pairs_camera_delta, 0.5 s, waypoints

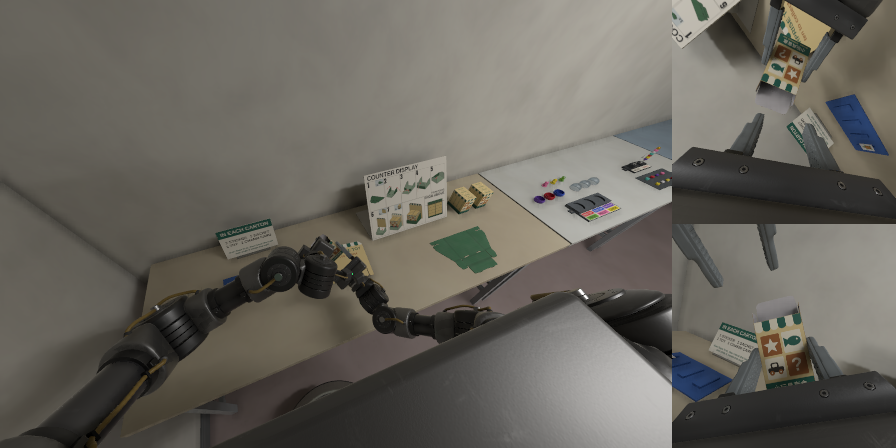R -17 97 779, -67 -69 28, 71 -70 -3, 60. L -70 78 682, -15 -16 98, -58 82 4, 55. Base. Camera 1634, 0 -66 -75

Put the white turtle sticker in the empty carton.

R: position x=-2 y=+0 z=+0 rotation rx=-0.5 ry=+0.0 rz=+0.0 grip=-3 | L: position x=-103 y=+49 z=+23 rotation rx=+1.9 ry=+3.7 rz=-46.7
